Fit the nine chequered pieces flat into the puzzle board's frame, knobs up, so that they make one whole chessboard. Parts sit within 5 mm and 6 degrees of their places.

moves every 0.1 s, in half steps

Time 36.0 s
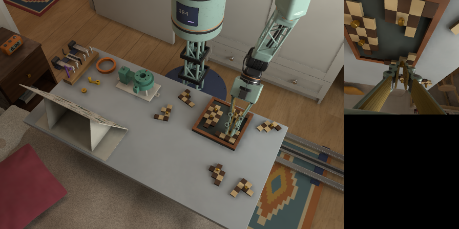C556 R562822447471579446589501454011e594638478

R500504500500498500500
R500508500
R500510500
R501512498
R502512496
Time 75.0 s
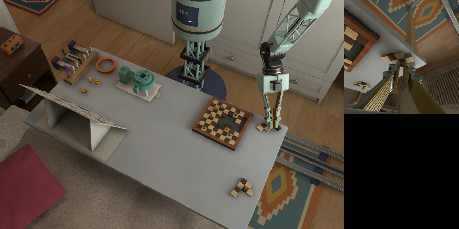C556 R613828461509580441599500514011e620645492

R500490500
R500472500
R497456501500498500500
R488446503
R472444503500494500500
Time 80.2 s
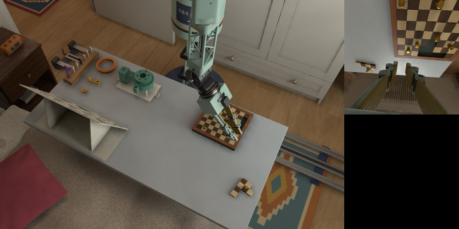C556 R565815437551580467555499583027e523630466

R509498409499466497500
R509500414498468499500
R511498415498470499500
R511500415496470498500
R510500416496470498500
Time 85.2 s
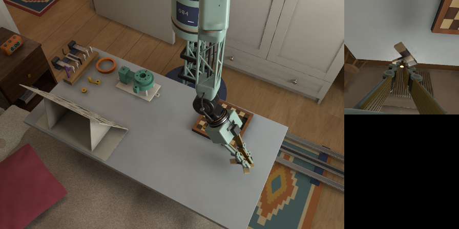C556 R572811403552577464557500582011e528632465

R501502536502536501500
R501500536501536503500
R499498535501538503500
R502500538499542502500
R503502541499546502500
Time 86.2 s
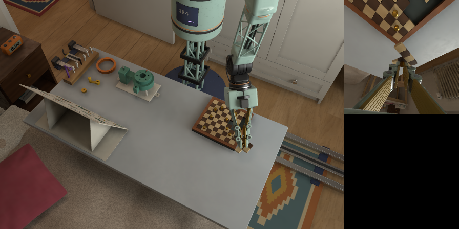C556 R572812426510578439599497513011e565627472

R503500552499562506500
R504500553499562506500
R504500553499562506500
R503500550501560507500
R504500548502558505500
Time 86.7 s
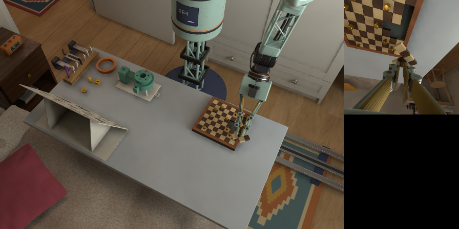C556 R571812442473578444589499455011e594628483

R505500546501556503500
R506500545501554503500
R505502542501550503500
R504504539501548503500
R503506537502544501500
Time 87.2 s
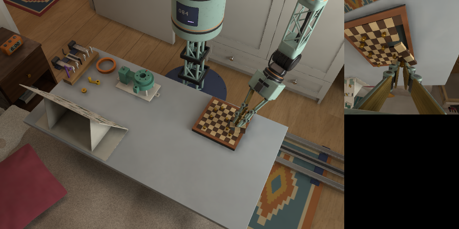C556 R571812454449578462560500420011e609628491

R505510533502540501500
R503516528500538500500
R502524525500534500500
R502536519501526498500
R503538512501516498500
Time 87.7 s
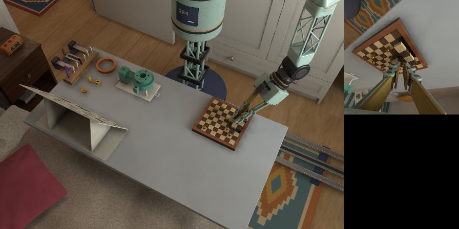C556 R572818462440578480533501406011e614634491

R500532504
R500518500
R500508500
hold
R501500498500500500500
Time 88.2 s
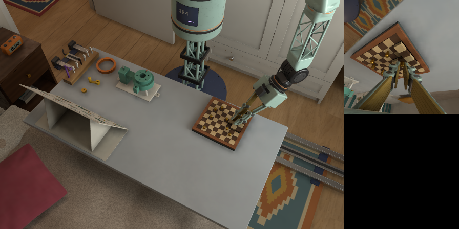C556 R572822462441578480532500405011e614639490

hold
R500500500
hold
R500502500
R499504497
R499508497
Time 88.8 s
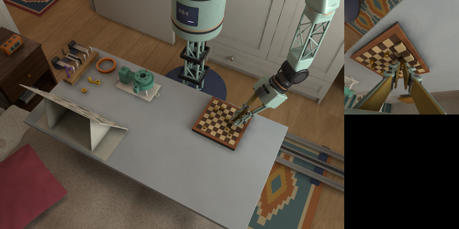C556 R571823462440578480532501405011e614639490

R500510500
R500512500
R500512500
R501508498
R500504500
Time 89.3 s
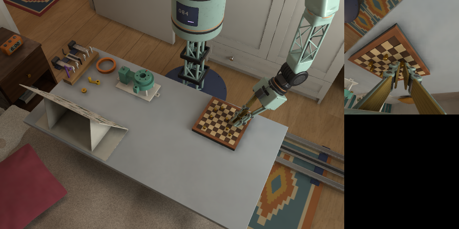C556 R572825462440578480532501405011e615642489

hold
hold
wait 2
R500500500500500500516
hold
hold
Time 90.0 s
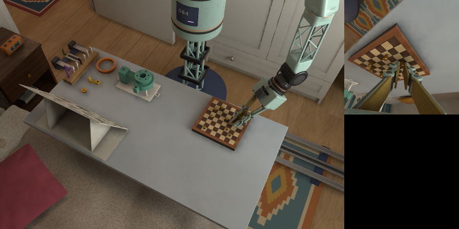C556 R571825462440578480532501405016e615642489

hold
hold
hold
R500494500
R500478500
R502458501
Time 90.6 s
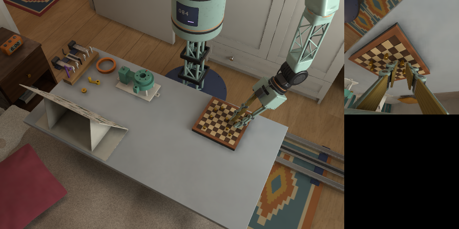C556 R571823462440578480532500405027e614640489

R504438502
R511422505
R525408507
R541404512
R550414516
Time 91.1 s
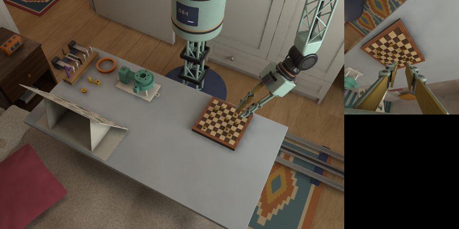C556 R577802464442578479533500406027e613619499

R552430517
R546448515
R534464511
R523478506
R514490504
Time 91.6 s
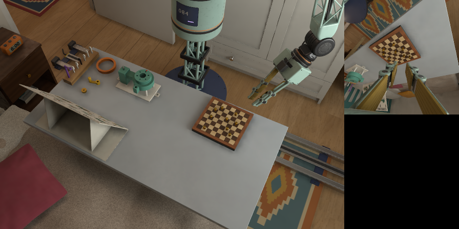C556 R587789467441578480533500406027e617609509

hold
R502500501
hold
hold
hold
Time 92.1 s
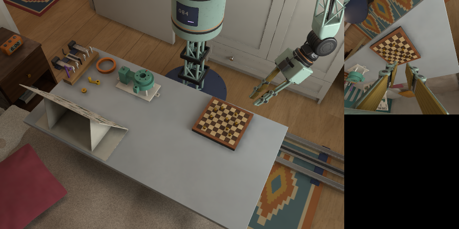C556 R588788467440578480532501405027e618609509

hold
hold
hold
hold
hold
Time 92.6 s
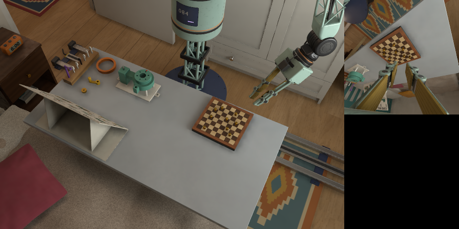C556 R588788467440578480532501405027e618609509

done
